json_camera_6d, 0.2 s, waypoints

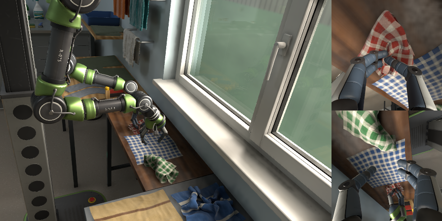R -61 137 1203, -13 77 62, -98 0 -21, 47, tips 0 -33 146, 12 32 147, -12 31 147. L -148 91 1476, -10 87 48, 92 26 -28, 0, tips 0 3 141, 12 -7 144, -12 -7 144. Base. Camera 822, 10 -87 -48
{"right": {"position": [-0.061, 0.137, 1.203], "rotation": [0.159, 0.632, -0.758, -0.978, -0.003, -0.208], "gripper": 0.047, "thumb": [0.000, -0.033, 0.146], "index": [0.012, 0.032, 0.147], "middle": [-0.012, 0.031, 0.147]}, "left": {"position": [-0.148, 0.091, 1.476], "rotation": [0.367, -0.418, 0.831, 0.925, 0.259, -0.279], "gripper": 0.000, "thumb": [0.000, 0.003, 0.141], "index": [0.012, -0.007, 0.144], "middle": [-0.012, -0.007, 0.144]}, "base": [0.000, 0.000, 0.000]}

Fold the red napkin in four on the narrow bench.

{"right": {"position": [-0.061, 0.137, 1.203], "rotation": [0.159, 0.632, -0.758, -0.978, -0.004, -0.208], "gripper": 0.047, "thumb": [0.000, -0.032, 0.145], "index": [0.012, 0.032, 0.146], "middle": [-0.012, 0.031, 0.147]}, "left": {"position": [-0.148, 0.093, 1.477], "rotation": [0.367, -0.415, 0.832, 0.925, 0.259, -0.278], "gripper": 0.000, "thumb": [0.000, -0.015, 0.129], "index": [0.012, 0.010, 0.136], "middle": [-0.012, 0.008, 0.136]}, "base": [0.000, 0.000, 0.000]}
